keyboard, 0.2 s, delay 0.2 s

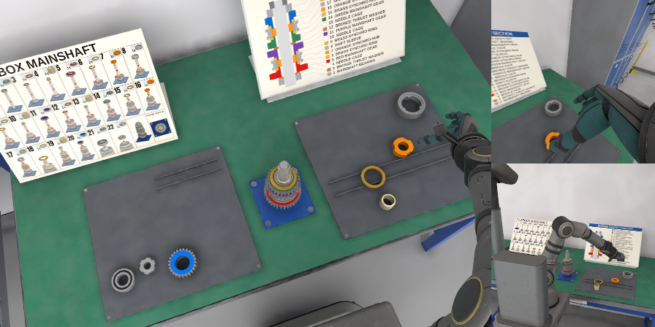R 363 801 441, -39 80 44, 76 1 65, 53, tips 13 -5 104, 13 84 105, 5 37 63. Base. Camera 983, -5 91 42, 100 5 0

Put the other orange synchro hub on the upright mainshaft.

> a1 f38 e5 x1
